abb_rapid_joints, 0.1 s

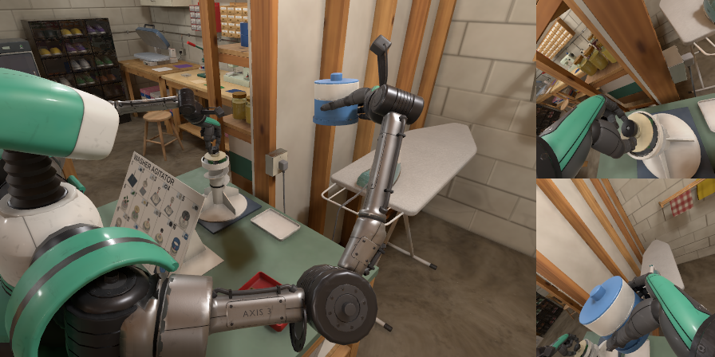R joints 81 39 -31 78 88 -66 58, 625 -153 522, 8 93 -37, 100 -9 -1, 91, tips 15 -11 123, 20 95 126, 3 95 126, -13 93 122, -28 94 107. L joints 113 60 -103 95 68 -73 61, 586 328 265, 0 1 -100, -92 -39 0, 18, tips 15 -24 125, 15 -72 125, 6 -43 74, -10 -40 66, -22 -39 60. Torso joints 292. Base. Camera -12 -541 738, 61 61 -50, 71 -71 0
T_ROB_R: MoveAbsJ [80.7,39.1,-31.1,77.9,87.7,-66.0,58.1], vmax, fine, tool0;
T_ROB_R: g_MoveTo 91.0;
T_ROB_R: Set_thumb [14.6,-10.8,123.4];
T_ROB_R: Set_index [20.0,95.4,126.2];
T_ROB_R: Set_middle [3.2,95.1,126.2];
T_ROB_R: Set_ring [-13.0,92.8,122.0];
T_ROB_R: Set_little [-27.8,94.1,107.3];
T_ROB_L: MoveAbsJ [113.2,60.0,-103.3,94.9,67.5,-73.2,61.3], vmax, fine, tool0;
T_ROB_L: g_MoveTo 18.2;
T_ROB_L: Set_thumb [15.3,-24.3,124.7];
T_ROB_L: Set_index [14.9,-71.6,125.5];
T_ROB_L: Set_middle [6.1,-43.4,74.1];
T_ROB_L: Set_ring [-9.7,-40.4,66.0];
T_ROB_L: Set_little [-21.6,-38.6,59.6];
Set_torso [292.5];
Set_base [0.0,0.0,0.0];

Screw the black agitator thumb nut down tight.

T_ROB_R: MoveAbsJ [80.8,39.1,-30.9,77.7,87.9,-66.1,57.9], vmax, fine, tool0;
T_ROB_R: g_MoveTo 76.2;
T_ROB_R: Set_thumb [16.1,24.2,127.4];
T_ROB_R: Set_index [19.9,75.6,127.2];
T_ROB_R: Set_middle [3.9,83.2,125.2];
T_ROB_R: Set_ring [-12.9,89.0,122.2];
T_ROB_R: Set_little [-27.8,94.9,107.4];
T_ROB_L: MoveAbsJ [112.2,64.2,-101.8,92.2,80.7,-61.2,28.8], vmax, fine, tool0;
T_ROB_L: g_MoveTo 2.2;
T_ROB_L: Set_thumb [15.8,-37.1,121.5];
T_ROB_L: Set_index [16.4,-57.2,122.4];
T_ROB_L: Set_middle [6.1,-43.3,71.0];
T_ROB_L: Set_ring [-9.7,-40.4,63.0];
T_ROB_L: Set_little [-20.6,-39.6,57.1];
Set_base [-0.1,0.1,0.0];
